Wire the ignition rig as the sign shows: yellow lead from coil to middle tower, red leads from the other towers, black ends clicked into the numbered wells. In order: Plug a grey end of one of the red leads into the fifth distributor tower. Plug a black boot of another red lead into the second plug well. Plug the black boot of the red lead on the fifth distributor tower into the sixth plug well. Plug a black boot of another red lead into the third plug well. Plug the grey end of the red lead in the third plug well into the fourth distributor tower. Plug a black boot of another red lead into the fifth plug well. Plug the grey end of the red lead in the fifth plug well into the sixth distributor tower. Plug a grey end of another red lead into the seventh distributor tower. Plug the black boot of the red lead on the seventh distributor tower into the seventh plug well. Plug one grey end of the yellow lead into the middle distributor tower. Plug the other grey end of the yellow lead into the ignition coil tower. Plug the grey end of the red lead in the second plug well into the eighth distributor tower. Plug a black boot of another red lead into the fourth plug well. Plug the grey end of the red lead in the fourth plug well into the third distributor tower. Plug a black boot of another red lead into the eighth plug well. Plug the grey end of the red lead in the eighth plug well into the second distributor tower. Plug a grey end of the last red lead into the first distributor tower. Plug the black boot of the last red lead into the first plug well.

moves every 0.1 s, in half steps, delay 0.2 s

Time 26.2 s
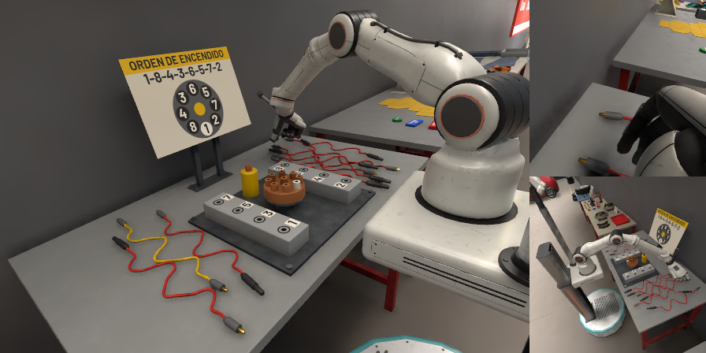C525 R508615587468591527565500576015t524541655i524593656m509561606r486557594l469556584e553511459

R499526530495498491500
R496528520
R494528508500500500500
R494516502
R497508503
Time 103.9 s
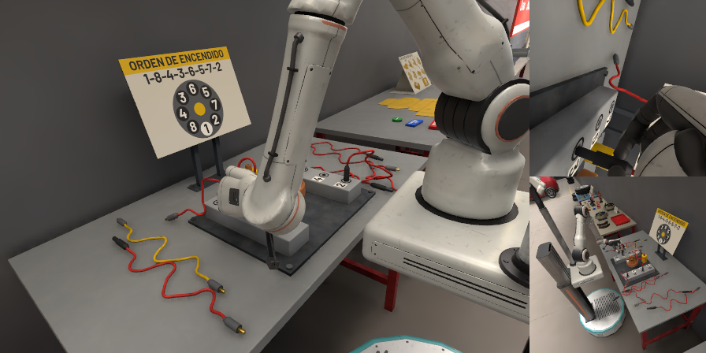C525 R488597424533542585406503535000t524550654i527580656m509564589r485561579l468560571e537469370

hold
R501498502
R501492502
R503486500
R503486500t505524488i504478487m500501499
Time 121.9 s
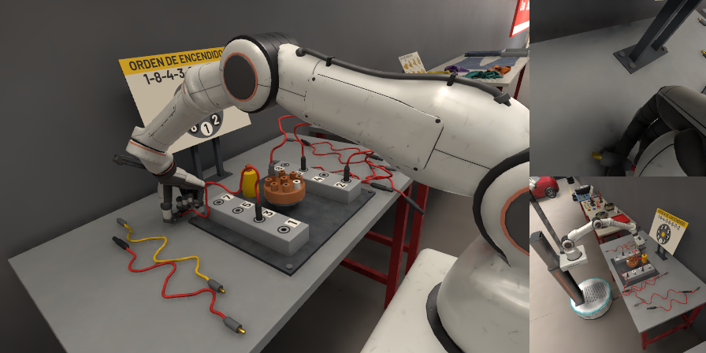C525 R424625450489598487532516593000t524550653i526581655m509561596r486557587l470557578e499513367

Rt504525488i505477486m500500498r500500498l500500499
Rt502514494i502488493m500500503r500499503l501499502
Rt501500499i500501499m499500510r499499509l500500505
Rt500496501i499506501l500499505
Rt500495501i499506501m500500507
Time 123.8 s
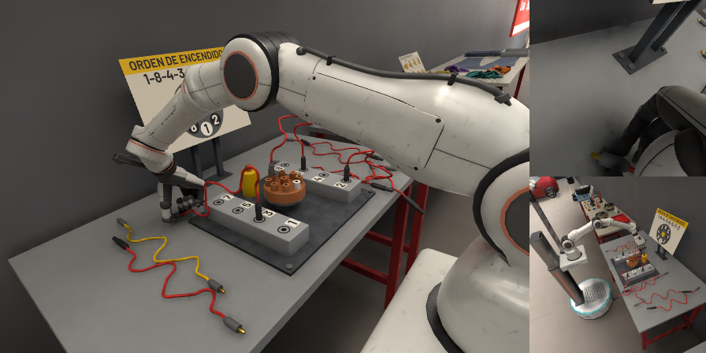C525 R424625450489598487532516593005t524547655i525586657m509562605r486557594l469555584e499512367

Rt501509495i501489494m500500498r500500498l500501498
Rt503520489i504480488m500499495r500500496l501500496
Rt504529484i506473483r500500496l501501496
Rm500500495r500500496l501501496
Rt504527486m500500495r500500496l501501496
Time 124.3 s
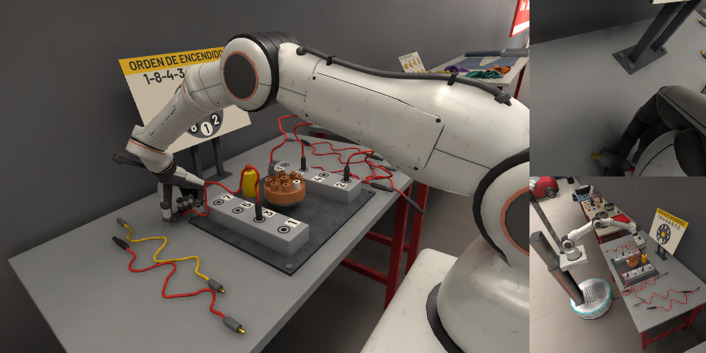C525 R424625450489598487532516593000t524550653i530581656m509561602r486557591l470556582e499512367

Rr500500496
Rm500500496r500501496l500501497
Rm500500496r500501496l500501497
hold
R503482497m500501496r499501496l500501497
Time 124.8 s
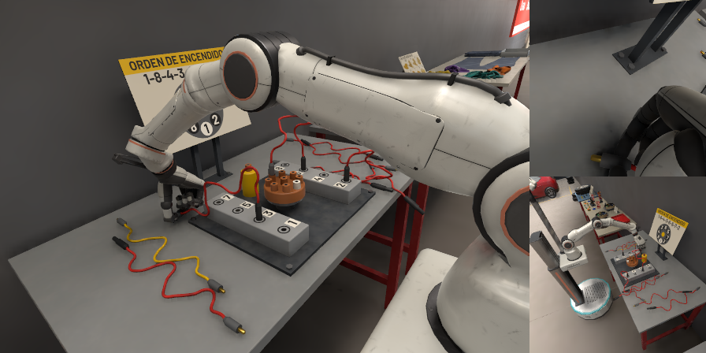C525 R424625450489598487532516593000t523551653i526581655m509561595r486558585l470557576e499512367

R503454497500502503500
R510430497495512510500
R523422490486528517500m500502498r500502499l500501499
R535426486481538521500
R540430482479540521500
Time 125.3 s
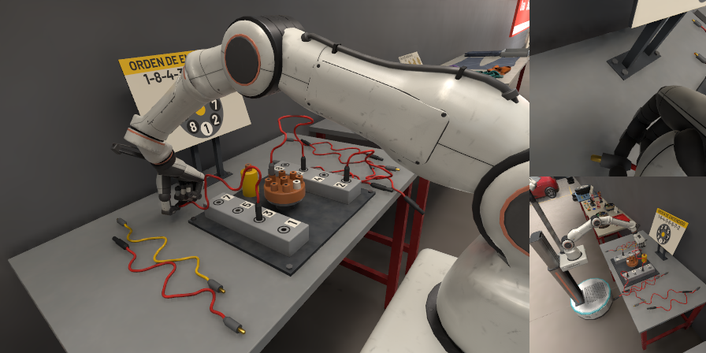C525 R425614450483597485538520590000t523551653i526581655m509563590r486558581l469559573e503502366

R543438482476540521500i506474484r499502499
R543444482474540519500
R545448482474542519500
R545450482474542519500
R545454482473540518500
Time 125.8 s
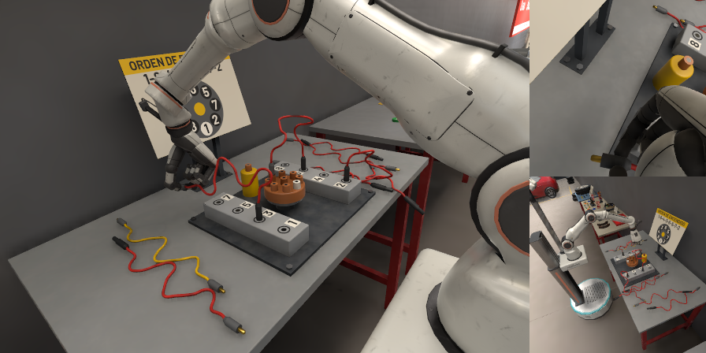C525 R436595445454586479563549560001t522551653i526581655m509564589r485561580l469560572e515486365

R545456485473540518500
R545458485473540518500
R544460484473540518500
R544462484473540518500
R544464484472538516500
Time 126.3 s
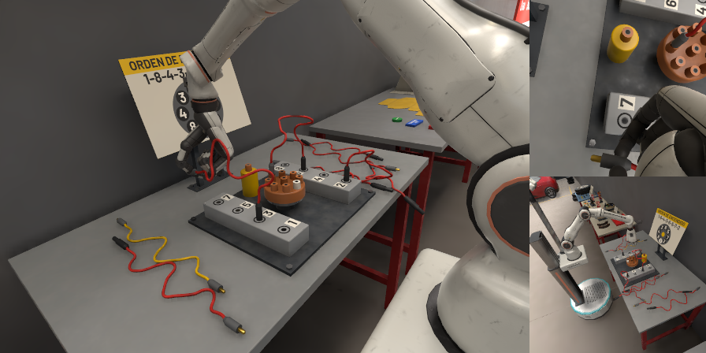C525 R445584441434573482569569524001t522551653i526581655m509564589r485561580l469560572e527475363

R542466485472538516500
R542468485473540518500
R542470485473540518500
R542470485473538518500
R541472486473538518500
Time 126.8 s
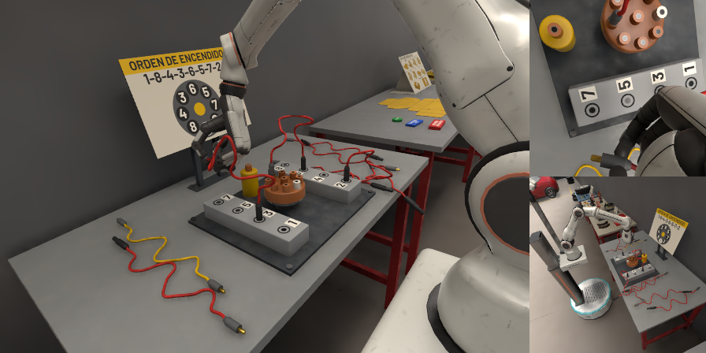C525 R457573438417556497555580476001t522551653i526581655m509564589r485561579l469560572e538467360

R542474488473538518500
R544476486474538519500
R544478486474538519500
R543482489473538518500
R545484491473538518500
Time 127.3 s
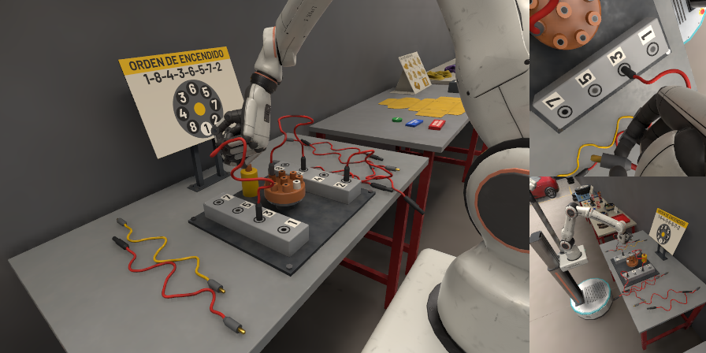C525 R467566436411544516528578443001t522551653i526581655m509564589r485561579l469560572e548461354

R545488491474538519500
R543494492474538519500
R543500495473538518500
R541506499473538518500
R540510500475538516500
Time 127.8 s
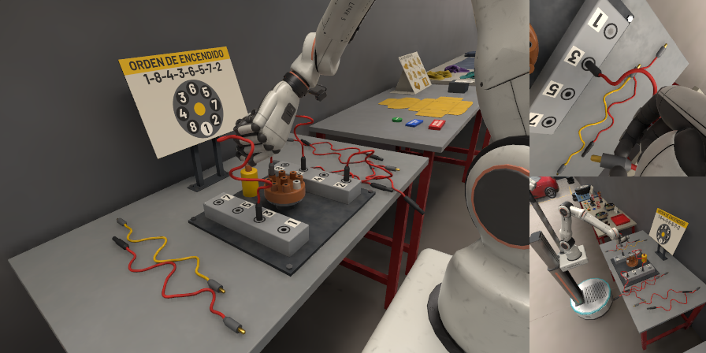C525 R479563435415535539489561422001t522551653i526581655m509564589r485561579l469560572e556458350

R538518502473538515500
R536524506472538516500
R533528508473538518500
R533530511473538518500
R532532512472536516500
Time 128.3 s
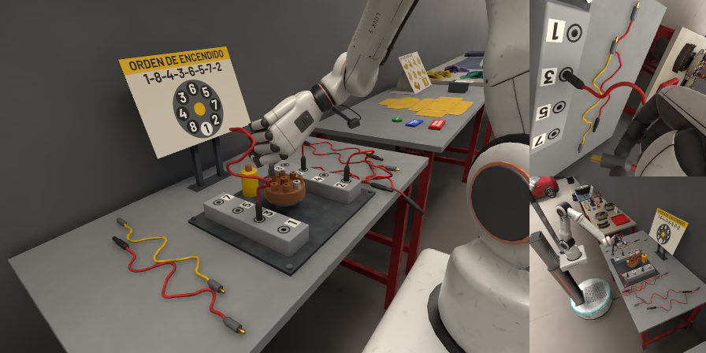C525 R491569438430537561447532421001t522551653i526581655m509564589r485561580l469560572e560458351

R527538516472536516500
R524542522473536518500
R519546531472536519500
R511548546473536521500
R494542558480528517500
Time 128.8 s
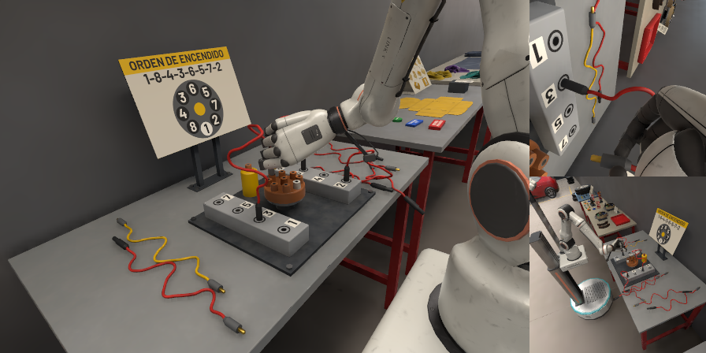C525 R498579444445544571422503437001t522551653i526581655m509564589r485561579l469560572e562463360

R477528559492512507500
R470514552
R474504538
R483498520
R491496508
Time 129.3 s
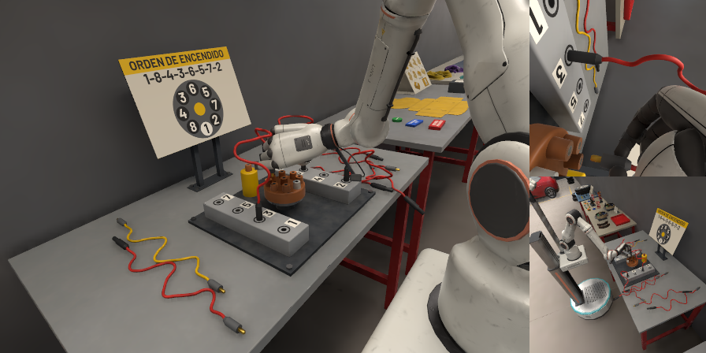C525 R495588459452549573413488451001t522551653i526581655m509564589r485561580l469560572e559472372

hold
hold
hold
hold
hold
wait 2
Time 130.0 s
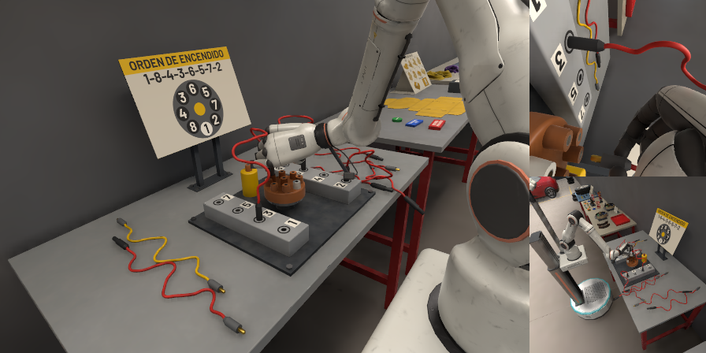C525 R493588461452549573413489451001t522551653i526581655m509564589r485561580l469560572e558472372

R500506497500502503500
R500512497500502506500
R500514497
R502510499
R502508499
R500508497
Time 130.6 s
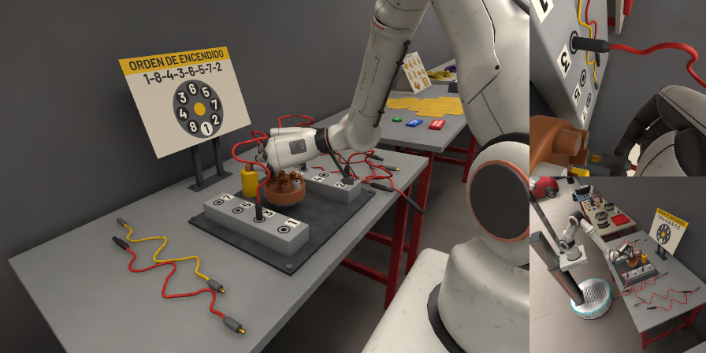C525 R493591461452548574413487452001t522551653i526581655m509564589r485561580l469560572e558474374

R500506497
hold
hold
R502500499
R502506499
R500510497
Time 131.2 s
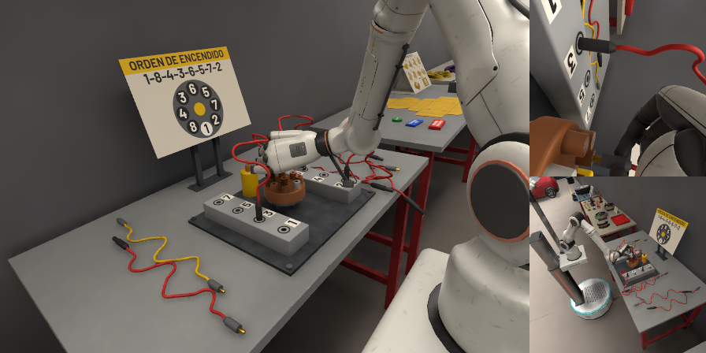C525 R493592461452548574413487452001t522551653i526581655m509564589r485561580l469560572e558475375

R500512497
R500514497
R502512499
R500516497
R500518497
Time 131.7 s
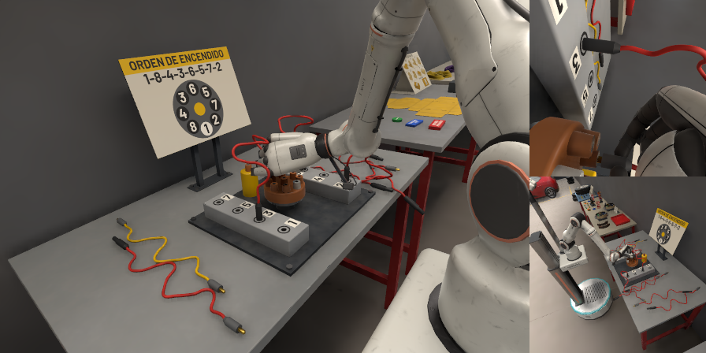C525 R493594461452548574413487452000t521551653i526581655m509564589r485561580l469560572e558476376

R500522497
R500524497
R500524497
R500524494
R499528496
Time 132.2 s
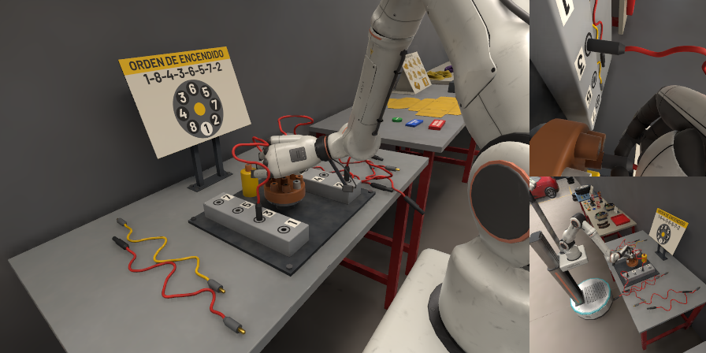C525 R493596461452547574413486452000t521551652i526582655m509564589r485561580l469560572e558478377

R499532496
R499534496
R498538494
R498538494
R498500501500500500500
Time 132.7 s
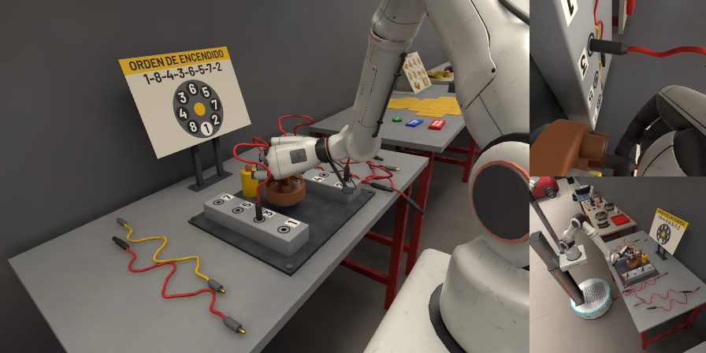C525 R493597461452547574413486452000t517552651i526582655m509564589r485561580l469560572e558479378

R499498498
R500504500503498500500
hold
hold
hold
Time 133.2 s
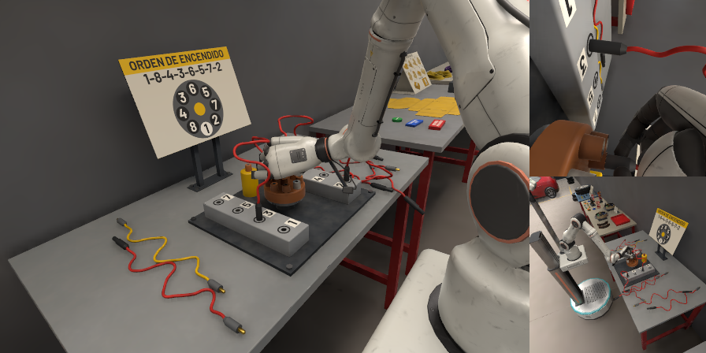C525 R493596461451548573414486452000t518552651i526582656m509564589r485561580l469560572e558478378

R499500496502500499500t510525488i506473483
R499498496t509519491i504479487m500499503r500499502l501499502
Rt508505498i502494495m500498509r501497505l502497506
Rt505492503i498508500m500500511r501495509l501498507
Rt505489503i498511500m500498511r500498510l501497509
Rt504488503i497512501m500500508r500499509
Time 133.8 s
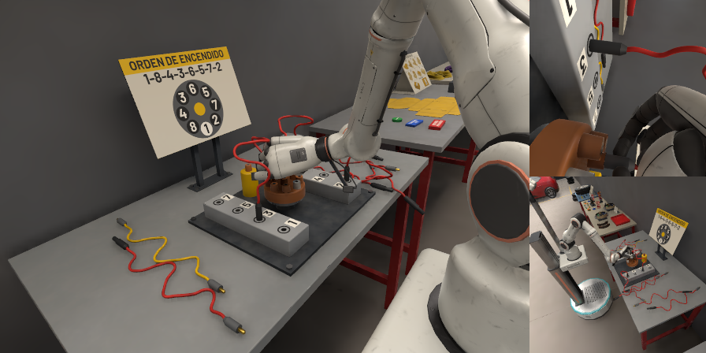C525 R493596461452548573413487452000t520551652i527582656m509562595r486559583l470557576e558478377

R503496495t502493501i498506501m500499505r499501507
R505494490t501499500i499501500r500500506l500500502
R508490485t499501499r500500502
R513488478r500500499
R518488472i500499500
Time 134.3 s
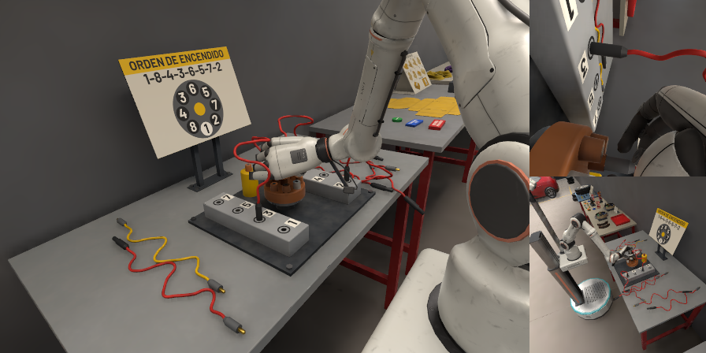C525 R493596459452548573413487452017t525539655i524594656m509562605r486557596l470555584e559477376

R518486472t500501500r500500498
R513492481
hold
hold
hold
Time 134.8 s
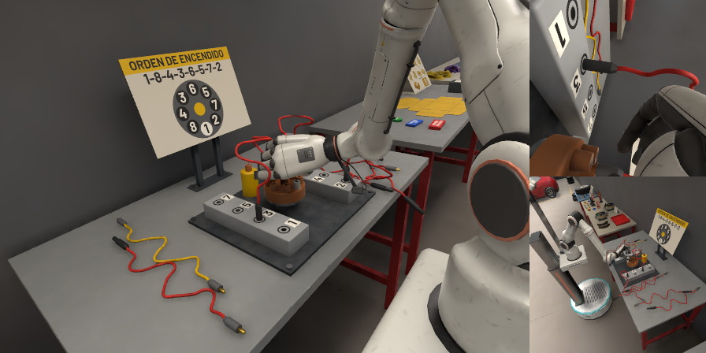C525 R497593454452548574413487452016t524541654i524593656m509562605r486557594l469555584e561473373

R515484474
R534466447
R548450424500498497500
R555442411502492493500
R554436406511484485500
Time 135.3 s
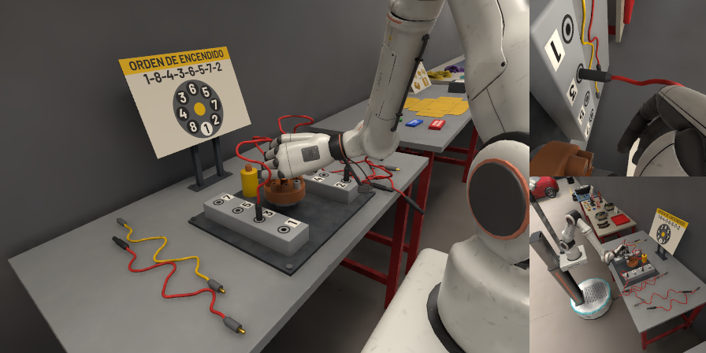C525 R502589447452548573413487452016t524541654i524593656m509562605r486557594l469555584e564466365

R547434410517474477500
R529436420519468470500
R509440434521464469500
R487446451522460471500
R473454462523458472500
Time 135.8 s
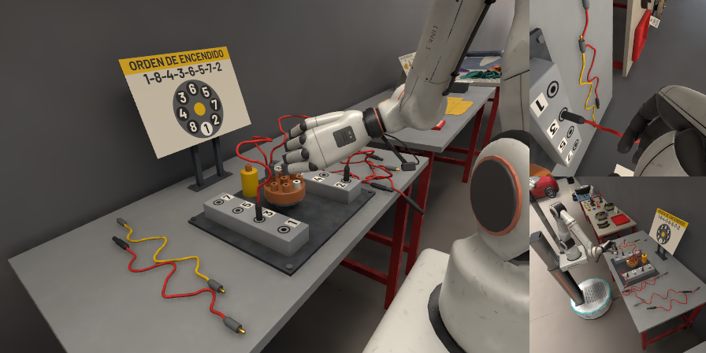C525 R514571423446547570425511434016t524541654i524593656m509562605r486557594l469555584e566451334

R462462474522458473500
R456466482523458475500
R453470488523456475500
R453474491522458476500
R449476493522458476500
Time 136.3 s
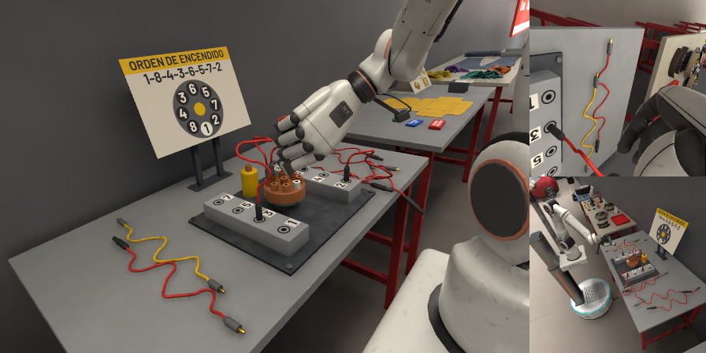C525 R504560414433548557462544419016t524541654i524593656m509562605r486557594l469555584e564449321

R447480493522458476500
R446484496522458476500
R443486498522458476500
R441488498525458476500
R439492500525460476500
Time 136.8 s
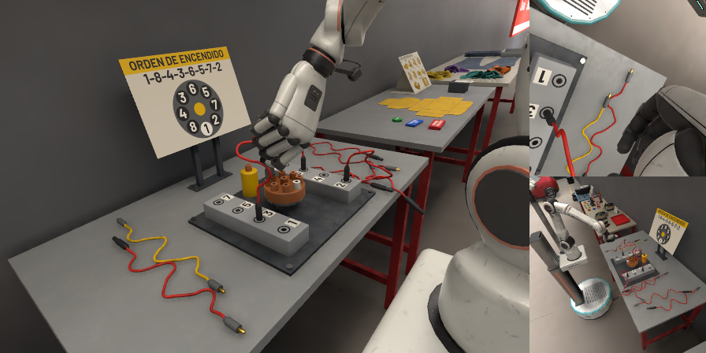C525 R489555411426554539508565424016t524541654i524593656m509562605r486557594l469555584e561449322

R438496498523460478500
R435498501525458476500
R433504502526460478500
R429508503526460478500
R428514501526460478500
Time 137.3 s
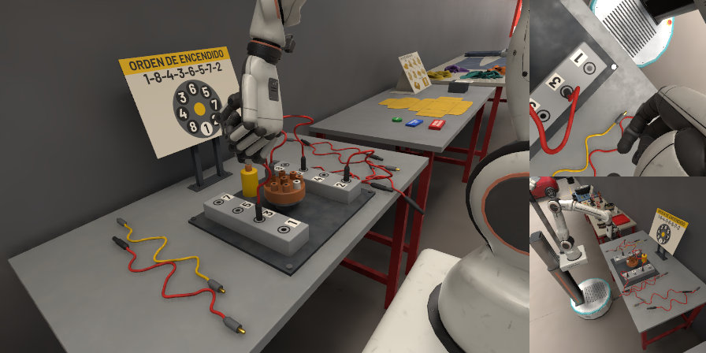C525 R469555410428566521553573457016t524541654i524593656m509562605r486557594l469555584e553451328

R425520501525460476500
R423528503525462476500
R419534504526462478500
R417540505527462477500
R416548506526462475500
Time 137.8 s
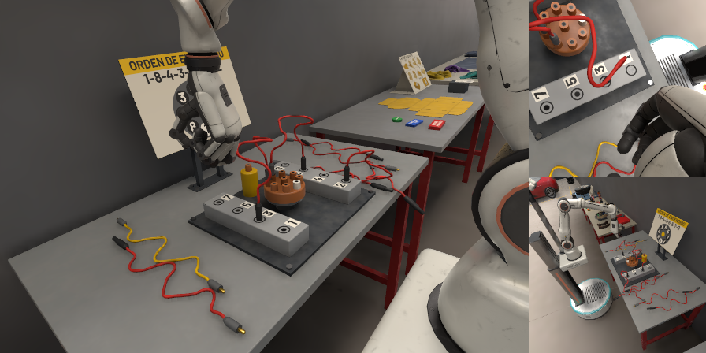C525 R451561411437576512577564496016t524541654i524593656m509562605r486557594l469555584e536457336

R413556506526462475500
R410564506527462477500
R407572506529462475500
R406578507530464477500
R410582509530466480500
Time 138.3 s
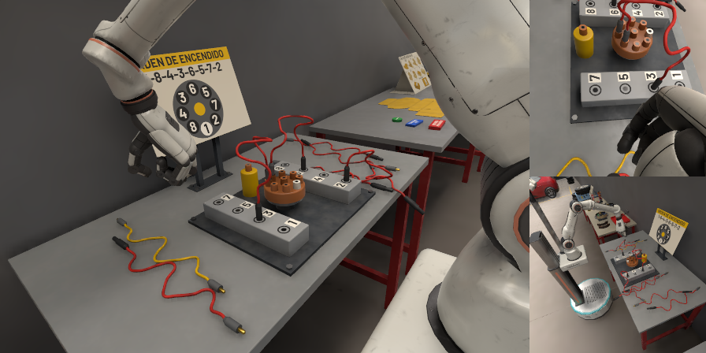C525 R426577412453588511583539540016t524541654i524593656m509562605r486557594l469555584e511472341

R416588509530468482500
R420592511528470484500
R427592510528472487500
R445588510522480492500
R467578510511490498500
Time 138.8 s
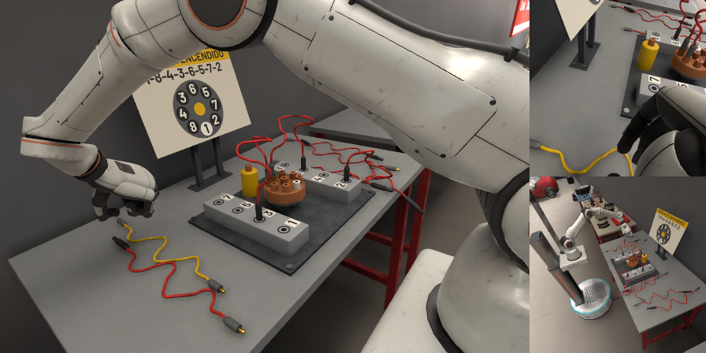C525 R400604415468592524568505573016t524541654i524593656m509562605r486557594l469555584e489500340

R485556513504496502500
R496540511
R501518507
R503504503
hold
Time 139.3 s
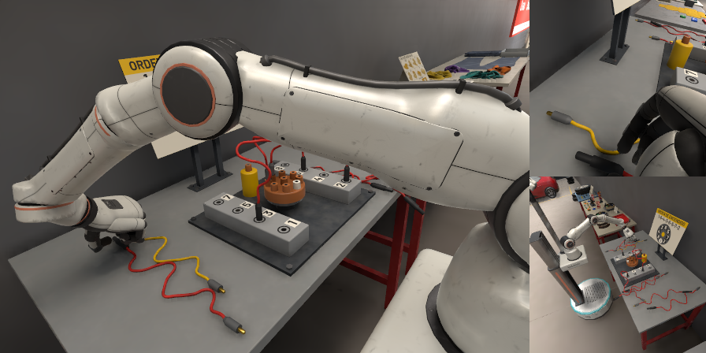C525 R394618417468591527564500577015t524541654i524593656m509562605r486557594l469555584e484514341

hold
R504498502
hold
R505498503
R507498505
hold
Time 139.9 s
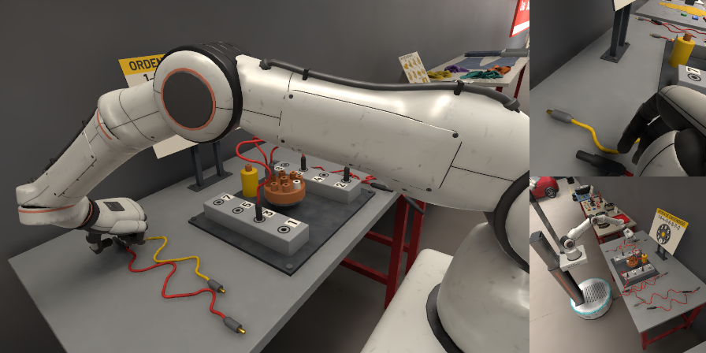C525 R394618418468591527564500577015t524541654i524593656m509562605r486557594l469555584e484514341

hold
R515514495500498500500i500499500
R523530493t500501499i500498499
R516534500501498502500t501511496i502489495m500500497r500501497l501500498
R500526506t500500501i500499500m499500500r500501500l501500500
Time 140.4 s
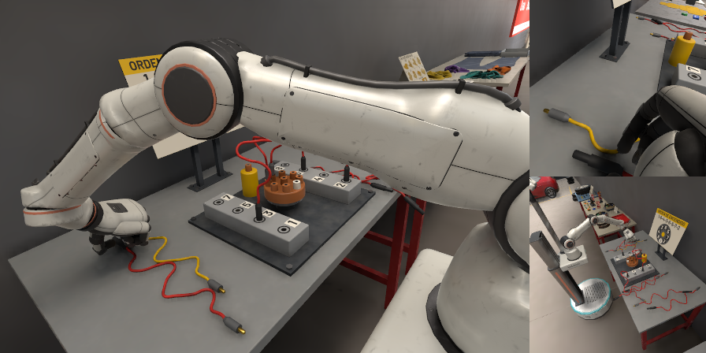C525 R397622418468591527564500577015t524541654i524592656m509562605r486557594l469555584e484513342

R497520505t501509497i501491497m500500498r500500498l501500498
R498510504t500496503i499503503m500500502r500499502l500500501
Rt501504499i501495499m500500499r500500499l500500499
R502498499500500500500t499495502i499505502m500500502r500500501l500500502
Ri499505502
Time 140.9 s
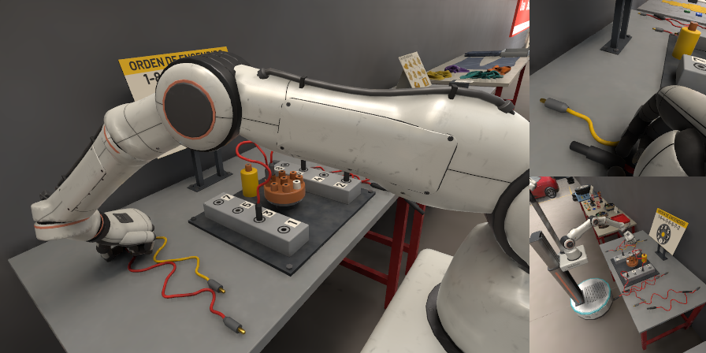C525 R397627419467590527563500577005t525547653i526586655m509561604r486557593l470555583e484517342

hold
Rt500498501i499504502
Rt500506501i500497501
R504502502i500496500
R504504502i501495500
R503506500i501495500
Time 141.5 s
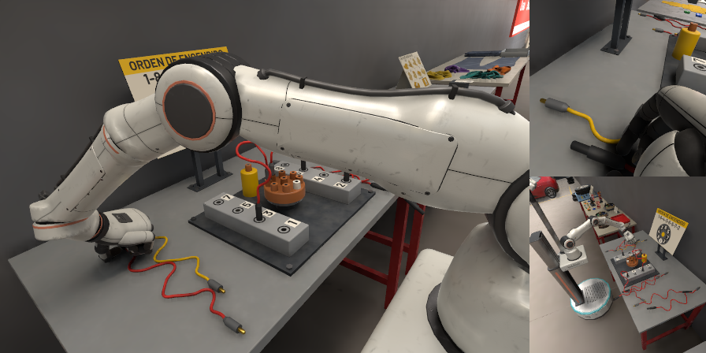C525 R396626419467590527563500577007t524547655i525589657m509561605r486557593l470555585e484517342

Rt500501500i501495500
Rt500499499i500498499
Rt501512494i502487493m500501497r500500497l500500497
Rt502523488i504477487m500499495r500500496l501500496
Rt503527485i505473484m500500495r500500496l501501496
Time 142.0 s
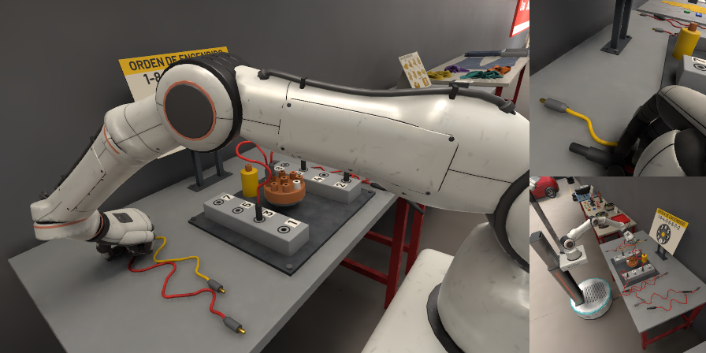C525 R396627419467590527563500577002t525549654i526584656m509561605r486557593l470555585e483517342

Rm500500495r500500496l501501496
Rm500500495r500500496l501501496
Rt503526486m500500496r500501496
Rt504526486m500500496r500501496l500501497
R503492500m500500496r499501496l500501497
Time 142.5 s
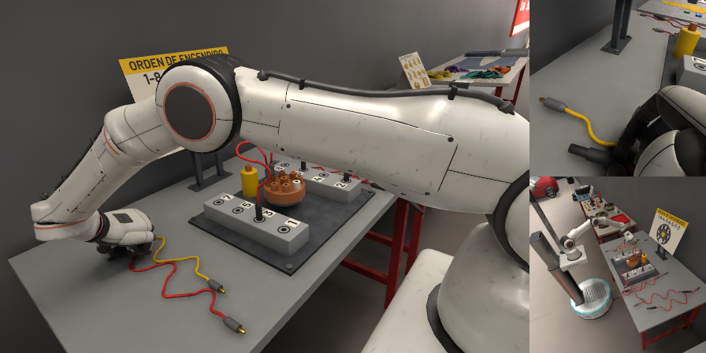C525 R396627419467590527563499577000t525552653i527582655m509561596r486557586l470557578e483517342

R506468500t504527485i505474484m500500496r499501496l500501497
R511436504498496494500t503526486m500501496r499501497l500501497
R525410513493492480500i505475485r500502497
R539404522490486467500t504527485i506474484m500502498l500501498
R551408525489482459500r500502499
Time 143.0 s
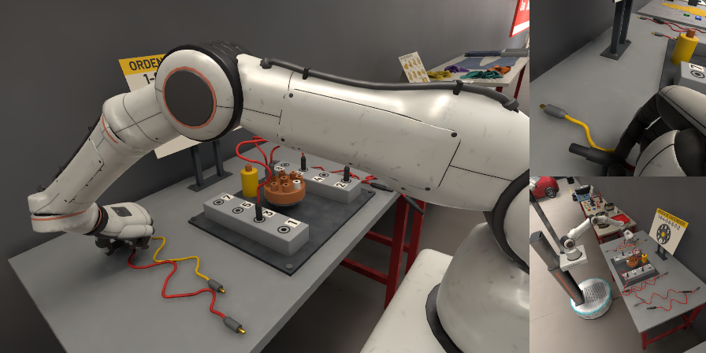C525 R398618419470592526562498579000t524552653i526582655m509562591r486558581l469558574e486509342

R557412527490480458500r499502499
R557420527490480458500
R559428526491480455500
R561434525489482454500
R560440525491484452500
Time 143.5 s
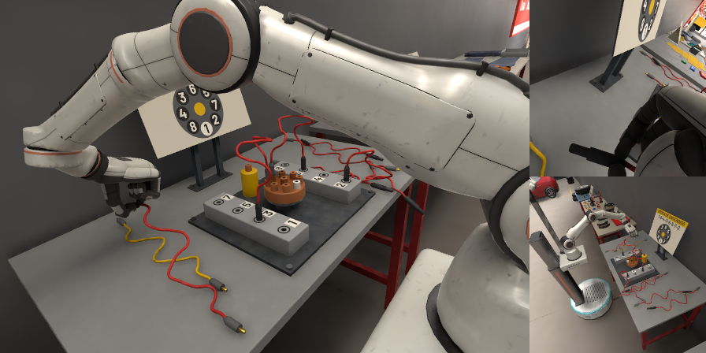C525 R415593426507599514541485590000t524552653i526582656m509564589r485561579l469559572e491500345

R562450523491486452500
R566458522491488452500
R569466520488490452500
R570474517488492452500
R574486516488494452500
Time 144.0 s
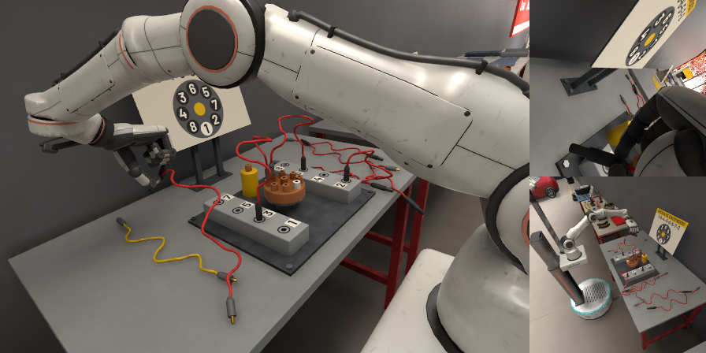C525 R432580432543590509523480595000t524552653i526582656m509564589r485561579l469559572e492501349

R580500513485494452500
R584512509484494451500
R588524504485494452500
R591538501487494454500
R588546501488494458500
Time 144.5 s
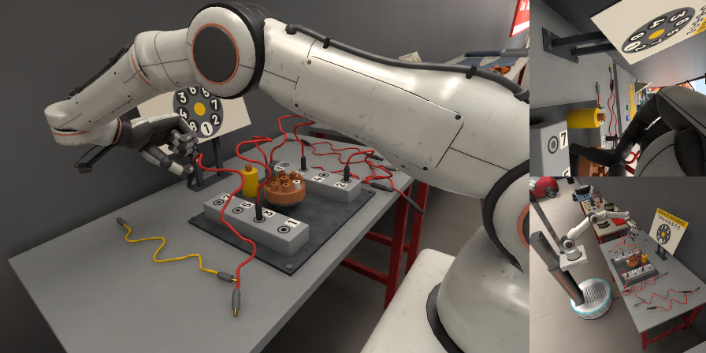C525 R457579435579561502508487599000t524552653i526582656m509564589r485561579l469559572e493505353

R571550500491496471500
R551548498494498484500
R533538501498498494500
R520524502
R510510499500500500500
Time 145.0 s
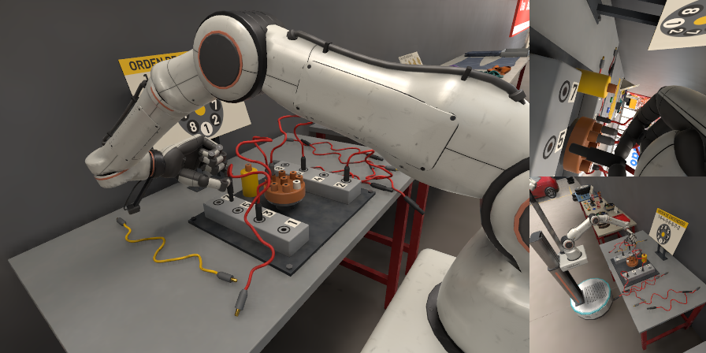C525 R474589435591541501502493600000t524552653i526582656m509564589r485561579l469559572e493507355

Rt504526486
Rt503522489i504478488m500501498r500501499l500501499
Rt503518491i504481490m500501497r500501497l500501498
Rt502514494i503485493m500501497l500501498
R502498499t501512495i500487494m500500499r500501499
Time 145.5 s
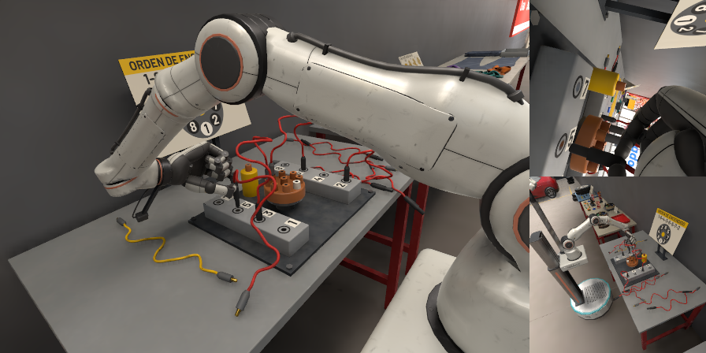C525 R476592435591541501502493600000t524552653i527582656m509564588r486561579l468560571e493507356

R500498497m500500501l501500501
Rt502512494r500500501l501499502
hold
hold
Rm500499501r500500501
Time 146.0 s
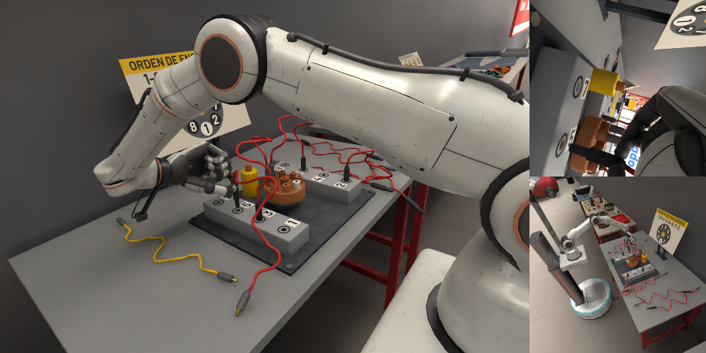C525 R475592435591541501502493600001t525551654i526582657m509565587r486562578l468560571e493507356

hold
hold
R503504500494500500500
R503508503489500499500
R503510503490500501500
R503508500
